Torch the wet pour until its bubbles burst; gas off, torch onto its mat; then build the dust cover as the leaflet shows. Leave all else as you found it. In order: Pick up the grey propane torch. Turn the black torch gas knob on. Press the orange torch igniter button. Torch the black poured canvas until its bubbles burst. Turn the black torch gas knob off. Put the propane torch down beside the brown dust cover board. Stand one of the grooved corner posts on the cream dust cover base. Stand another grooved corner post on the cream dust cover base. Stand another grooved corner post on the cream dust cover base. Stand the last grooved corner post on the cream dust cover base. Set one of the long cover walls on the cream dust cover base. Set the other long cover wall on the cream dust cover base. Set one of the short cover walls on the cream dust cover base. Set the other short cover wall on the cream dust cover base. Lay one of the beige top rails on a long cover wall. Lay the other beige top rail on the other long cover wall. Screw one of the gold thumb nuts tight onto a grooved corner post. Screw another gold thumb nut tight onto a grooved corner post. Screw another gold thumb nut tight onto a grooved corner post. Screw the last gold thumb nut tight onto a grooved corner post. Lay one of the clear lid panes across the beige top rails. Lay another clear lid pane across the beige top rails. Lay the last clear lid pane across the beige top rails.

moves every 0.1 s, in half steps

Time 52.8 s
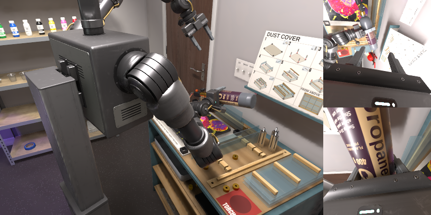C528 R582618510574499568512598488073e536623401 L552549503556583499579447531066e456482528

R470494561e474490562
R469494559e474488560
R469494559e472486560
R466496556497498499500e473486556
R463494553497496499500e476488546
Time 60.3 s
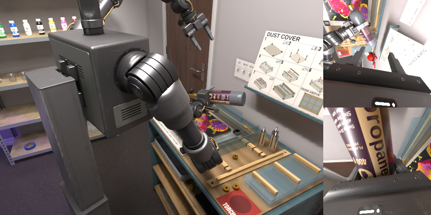C528 R567618512562499579515598490073e534625396 L552549503556583499579447531066e456482528

R471496558e476494561
R471494558e474492560
R471494556e474490560
R472490554e477488556
R483480542e488486544
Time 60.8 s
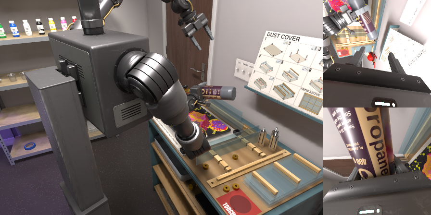C528 R560618528561499579515598490073e527623412 L552549503556583499579447531066e456482528

R496462527e501484529
R518436502e525484511
R531416479501502496500e539486495
R540404455503508490500e541488484
R538400438507512485500e535490480
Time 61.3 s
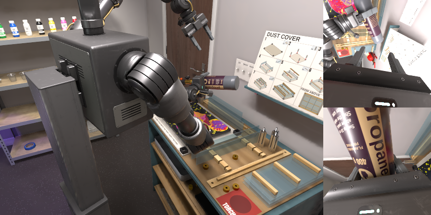C528 R565602527563497577517598491073e533619414 L552549503556583499579447531066e456482528

R535400423511518477500e526496476
R532400413514522472500e519500476
R530402407515524470500e518502477
R529402406517524469500e518500477
R532402402517526469500e522496478
